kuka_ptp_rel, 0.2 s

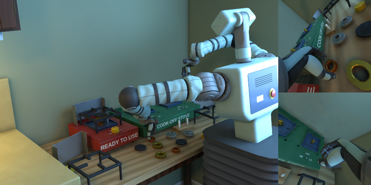R joints 108 55 -79 121 110 -117 147, 471 -100 270, 0 0 -100, 94 -34 0, 16, tips 12 25 104, 20 54 105, 5 53 105. L joints 63 78 -83 115 87 -27 -2, 435 213 33, 2 -3 -100, -51 86 -3, 56, tips 13 -4 105, 20 -73 105, 5 -73 105. Torso joints 227. Base. Camera -732 1233 724, 74 -61 -28, -64 -77 -4

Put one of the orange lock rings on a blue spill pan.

R: GRIP(16.1)
L: PTP_REL {A1 -1.28, A2 -1.15, A3 -0.19, A4 -1.15, A5 -1.69, A6 1.00, A7 -0.06}
L: GRIP(47.2)
L: SET_thumb({thumb_x 0.0, thumb_y -2.3, thumb_z 0.0})
L: SET_index({index_x 0.0, index_y 2.5, index_z 0.0})
L: SET_middle({middle_x 0.0, middle_y 2.5, middle_z 0.0})
